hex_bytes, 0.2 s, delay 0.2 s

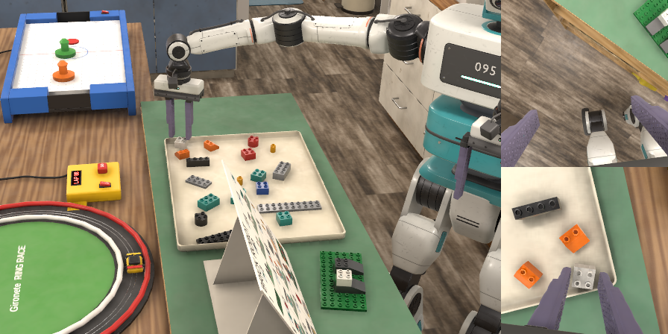R -176 994 1837, 0 100 0, -97 0 24, 38. L 492 790 1196, 0 100 0, -80 0 60, 128. Base. Camera 1042, 1 51 86, 100 -2 0

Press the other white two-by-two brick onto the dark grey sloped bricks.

7FC800869800800800B34800800800800800800000800800800
